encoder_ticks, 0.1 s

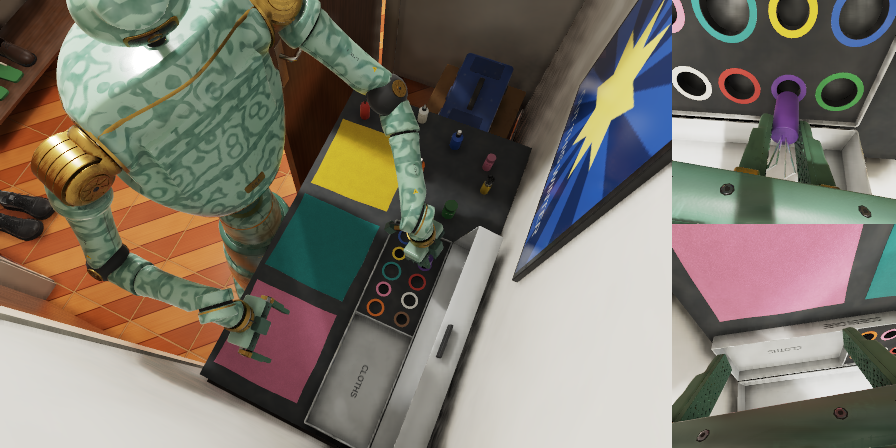R joints -7 21 -13 116 46 -88 24, 379 -218 162, 44 18 -88, -38 92 0, 110. L joints 50 22 -78 59 60 -64 70, 537 196 89, 32 3 -95, -9 100 0, 23. Torso joints 573. Base. Camera 635 -207 1299, -27 24 -93, 75 66 -5
1973,2287,1900,3363,2567,1043,2321,110,2611,2304,1159,2722,2735,1320,2841,23,573,0,0,2048

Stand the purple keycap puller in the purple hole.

1973,2287,1900,3363,2567,1043,2320,110,2611,2304,1159,2721,2735,1320,2840,19,573,0,0,2048
